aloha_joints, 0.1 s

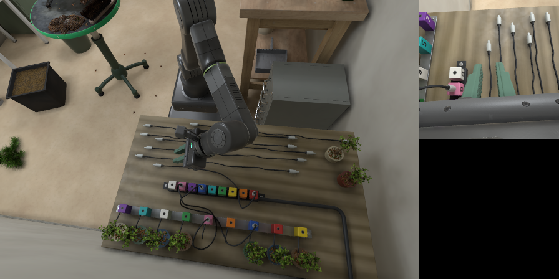R joints -28 34 69 -40 97 -63, 576 53 113, 3 -70 -71, -100 -5 0, 19. Torso joints 254. Base. Camera 785 221 740, -40 -11 -91, -11 99 -7
[-0.482, 0.586, 1.206, -0.697, 1.700, -1.099, 0.18, 0.254, 0.000, 0.000, 0.000]

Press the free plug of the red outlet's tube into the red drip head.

[-0.472, 0.588, 1.231, -0.702, 1.676, -1.091, 0.18, 0.254, 0.000, 0.000, 0.000]
